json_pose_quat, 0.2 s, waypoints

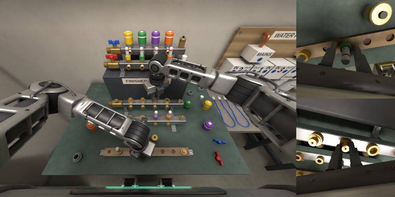R 463 -38 919, 1 0 -100, 43 -90 0, 16. L 222 32 835, 0 1 -100, -42 -91 0, 39. Base. Head 0 50. Camera 117 0 1332, 64 0 -77, 0 -100 0
{"right": {"position": [0.463, -0.038, 0.919], "rotation": [0.001, 0.976, 0.219, 0.004], "gripper": 0.016}, "left": {"position": [0.222, 0.032, 0.835], "rotation": [0.003, -0.977, 0.213, 0.002], "gripper": 0.039}, "base": [0.000, 0.000, 0.000], "head": [0.000, 0.874]}

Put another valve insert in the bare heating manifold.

{"right": {"position": [0.462, -0.039, 0.919], "gripper": 0.027}, "left": {"position": [0.222, 0.032, 0.833], "rotation": [0.003, -0.977, 0.213, -0.002], "gripper": 0.000}, "head": [-0.001, 0.871]}
